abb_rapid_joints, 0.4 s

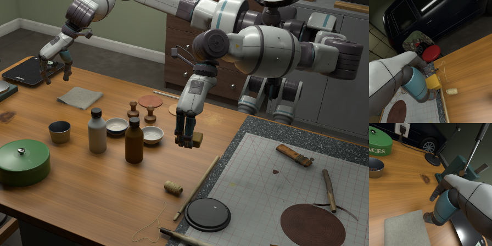R joints 17 103 20 101 73 -70 60, 694 -648 1011, -2 3 -100, 76 -64 -3, 26, tips 22 26 153, 22 90 155, 8 55 93. L joints 142 16 -92 67 72 -81 61, 954 -16 1119, 0 0 -100, -99 -16 0, 39, tips 22 -28 153, 30 -87 155, 6 -87 154. Torso joints 317. Camera 1947 360 1840, -78 -31 -54, -40 91 6
T_ROB_R: MoveAbsJ [17.2,102.9,20.3,100.6,72.9,-70.5,60.2], vmax, fine, tool0;
T_ROB_R: g_MoveTo 26.3;
T_ROB_R: Set_thumb [21.7,25.9,153.2];
T_ROB_R: Set_index [22.0,90.4,154.9];
T_ROB_R: Set_middle [8.5,54.7,93.1];
T_ROB_L: MoveAbsJ [141.8,15.7,-91.7,66.9,71.9,-81.1,61.3], vmax, fine, tool0;
T_ROB_L: g_MoveTo 38.9;
T_ROB_L: Set_thumb [21.5,-27.5,152.9];
T_ROB_L: Set_index [29.9,-86.6,154.5];
T_ROB_L: Set_middle [6.3,-87.0,154.3];
Set_torso [316.6];

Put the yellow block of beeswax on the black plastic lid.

T_ROB_R: MoveAbsJ [16.0,103.7,20.1,101.2,72.3,-70.6,63.4], vmax, fine, tool0;
T_ROB_R: g_MoveTo 26.0;
T_ROB_R: Set_thumb [21.7,26.0,153.2];
T_ROB_R: Set_index [21.6,89.8,154.3];
T_ROB_R: Set_middle [8.4,54.7,93.2];
T_ROB_L: MoveAbsJ [138.6,18.5,-93.0,61.2,71.3,-74.5,53.5], vmax, fine, tool0;
T_ROB_L: g_MoveTo 24.3;
T_ROB_L: Set_thumb [24.5,-57.6,144.7];
T_ROB_L: Set_index [29.2,-67.0,149.4];
T_ROB_L: Set_middle [6.6,-76.5,151.1];
